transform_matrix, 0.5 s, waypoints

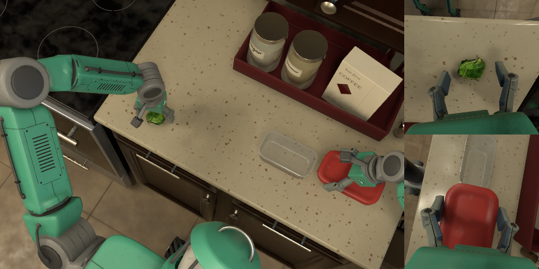R 558 -147 114, -3 50 -87, 100 6 0, 97. L 450 371 31, -1 0 -100, -31 95 0, 87. Base. Camera 72 -30 1287, 30 19 -94, 54 -84 1
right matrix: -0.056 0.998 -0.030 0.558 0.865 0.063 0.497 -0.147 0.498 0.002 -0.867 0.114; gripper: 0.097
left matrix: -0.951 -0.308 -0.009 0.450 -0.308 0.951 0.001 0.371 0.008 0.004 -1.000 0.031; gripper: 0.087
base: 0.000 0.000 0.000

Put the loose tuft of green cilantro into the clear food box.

right matrix: -0.056 0.998 -0.030 0.558 0.865 0.064 0.498 -0.148 0.499 0.002 -0.867 0.113; gripper: 0.088
left matrix: -0.952 -0.308 -0.006 0.450 -0.308 0.952 0.001 0.371 0.006 0.003 -1.000 0.014
